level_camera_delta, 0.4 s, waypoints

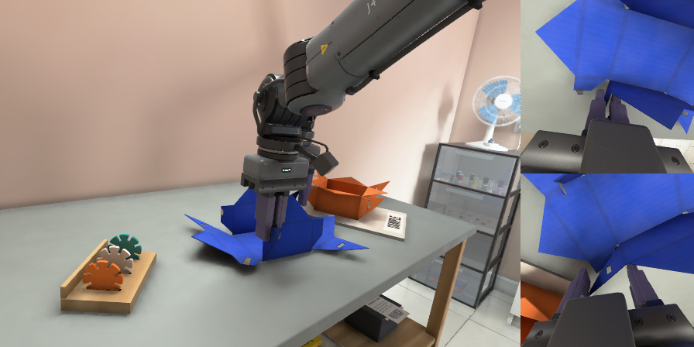R 85 210 692, 0 100 0, -96 0 -27, 56. L 36 210 504, 0 100 0, 82 0 57, 11. Base. Camera 270, 2 23 97, 99 -11 0

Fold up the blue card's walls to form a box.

R498500499500499500482 L500500500500500500505 B500500500
